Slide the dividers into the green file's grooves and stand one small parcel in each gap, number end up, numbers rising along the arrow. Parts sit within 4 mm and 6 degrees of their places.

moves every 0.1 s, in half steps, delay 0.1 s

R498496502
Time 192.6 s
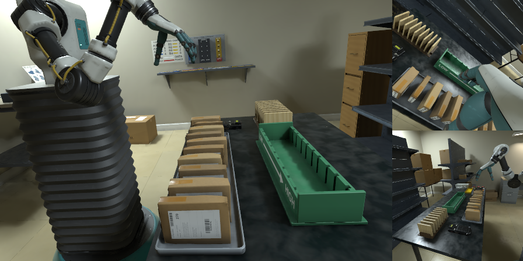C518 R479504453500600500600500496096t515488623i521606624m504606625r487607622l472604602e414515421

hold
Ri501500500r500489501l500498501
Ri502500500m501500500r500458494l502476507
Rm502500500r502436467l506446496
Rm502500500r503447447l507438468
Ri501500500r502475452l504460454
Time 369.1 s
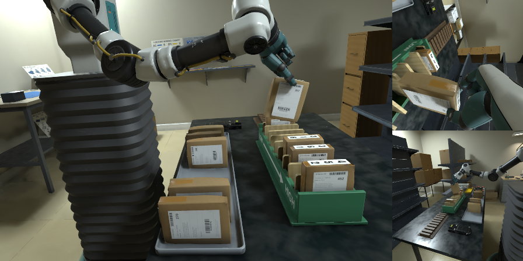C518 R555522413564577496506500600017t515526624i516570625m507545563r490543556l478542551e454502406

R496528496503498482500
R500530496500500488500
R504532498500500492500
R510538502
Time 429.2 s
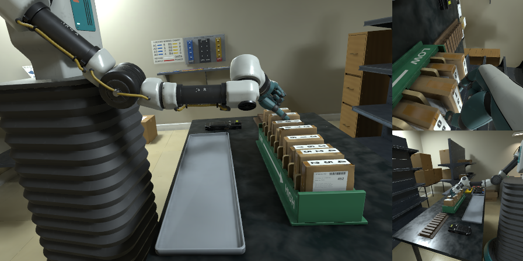C518 R559550435570572497506499600025t515520624i515575625m507545563r490542556l478542551e449514406

R486428490m500498507r500499506l501498505
R469428471m500498508r500499504l501499503
R449436449m499500506l501499505
R432450432i500501500m499501504r500501504l500499504
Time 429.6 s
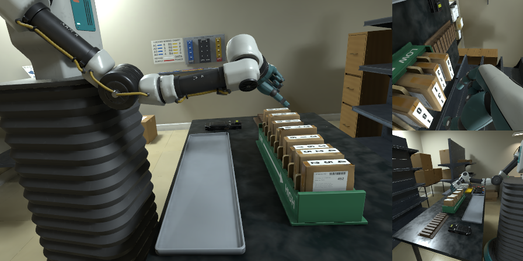C518 R556537432570571497505499600038t515510625i515583625m507543570r490540561l478540555e448516406

R426462424
R426472424m500500502l500500502
R432478432r500500502
R449486451
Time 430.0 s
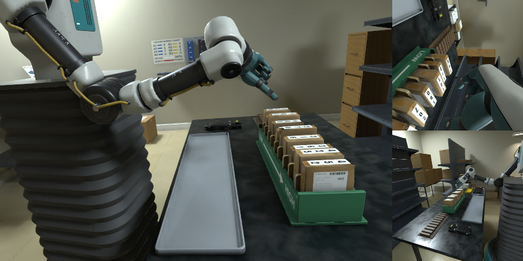C518 R542529417570571497506499600040t515509624i515584625m506544574r490541564l478539559e439522397

R465490467498500500500r500499501
R482494485
hold
R500498502
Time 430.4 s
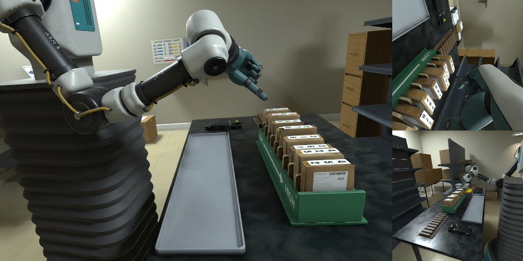C518 R535527409570571497505499600040t515509624i515584625m506543575r490541566l478539559e434525390

hold
hold
hold
hold
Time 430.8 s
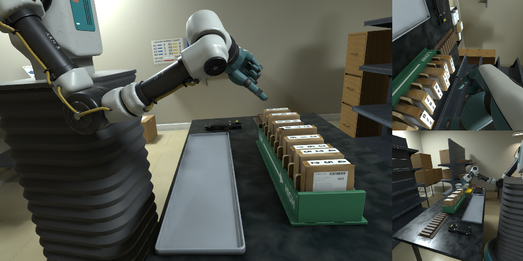C518 R535527409570571497505499600040t515509624i515584625m506543575r490540566l478539559e434525390

hold
hold
hold
hold
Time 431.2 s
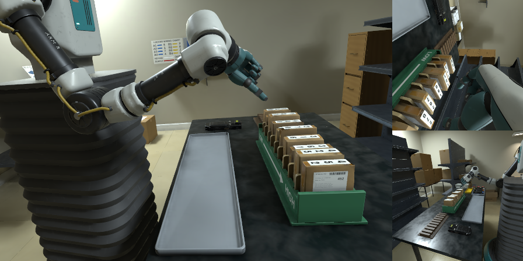C518 R535527409570571496506500600040t515509624i515584625m506543575r490540566l478539559e434525390

hold
hold
hold
hold
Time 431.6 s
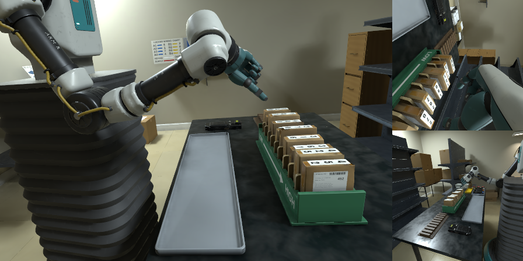C518 R535527409570571496506500600040t515509624i515584625m506543575r490540566l478539559e434525390

done
